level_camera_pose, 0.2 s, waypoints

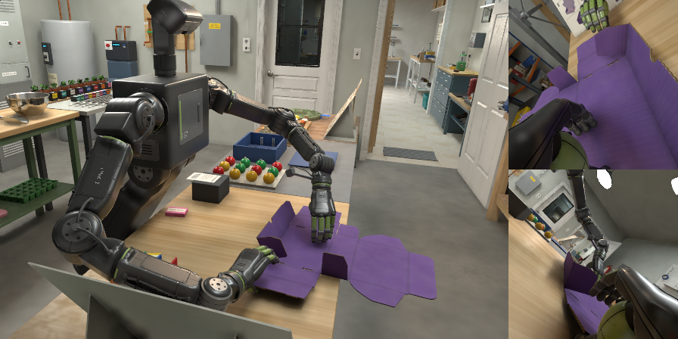R 30 577 819, 42 72 55, 27 -68 68, 58, tips 16 10 125, 21 83 126, 4 83 125, -12 84 122, -27 86 109. L 209 600 1074, 0 100 -1, 6 1 100, 58, tips 15 -9 124, 21 -81 125, 4 -82 125, -12 -83 122, -27 -82 111. Base. Camera 617, 1 34 94, 100 -3 0
R507644455542572555527432568058t500500500i500500500m500500500r500500500l500500500 L552650519500600499506501600058t500500500i500500500m500500500r500500500l500500500 B500500500

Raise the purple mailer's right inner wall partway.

R513638456540574555530433568063t501496500i500503500m500502500r500502500l500500501 L552653519500600500506500600057t500496501i499497501m500497501l499497498
